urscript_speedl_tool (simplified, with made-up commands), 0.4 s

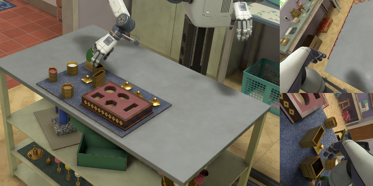R -121 998 1788, -33 91 25, -57 2 -82, 60, tips 15 9 124, 24 84 125, 6 84 125, -10 40 66, -21 39 60. L 494 797 1768, 0 100 0, -17 0 99, 96, tips 15 12 123, 21 -106 124, 4 -106 125, -13 -107 122, -28 -104 102. Base. Camera 1087, 4 55 84, 100 -7 0

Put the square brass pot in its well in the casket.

right: speedl(in_tool([-0.007, 0.005, 0.005, 0.27, -0.05, 0.63]), a=5)
right: rq_move(95)
right: set_thumb([0.000, 0.000, 0.000])
right: set_index([0.000, 0.000, 0.000])
right: set_middle([0.000, 0.000, 0.000])
right: set_ring([0.000, 0.000, 0.000])
right: set_little([0.000, 0.000, 0.000])
left: speedl(in_tool([0.000, 0.000, 0.000, 0.00, 0.00, 0.00]), a=5)
left: rq_move(0)
left: set_thumb([0.000, 0.000, 0.000])
left: set_index([0.000, 0.000, 0.000])
left: set_middle([0.000, 0.000, 0.000])
left: set_ring([0.000, 0.000, 0.000])
left: set_little([0.000, 0.000, 0.000])
set_base([0.000, 0.000, 0.000])
